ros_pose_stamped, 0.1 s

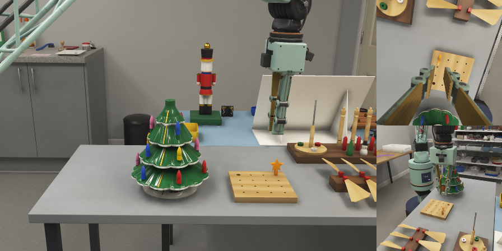R 886 -266 180, -2 2 -100, -76 -65 1, 24. Base. Camera -134 -677 513, 78 55 -30, 58 -81 1
pose: {position: {x: 0.8855, y: -0.2662, z: 0.1797}, orientation: {x: -0.907, y: 0.420, z: 0.013, w: 0.003}}
gripper: {position: 0.0244}
base: {forward: 0.0000, left: 0.0000, turn_left: 0.000}

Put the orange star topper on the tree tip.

pose: {position: {x: 0.8925, y: -0.2734, z: 0.1447}, orientation: {x: -0.899, y: 0.438, z: 0.000, w: -0.001}}
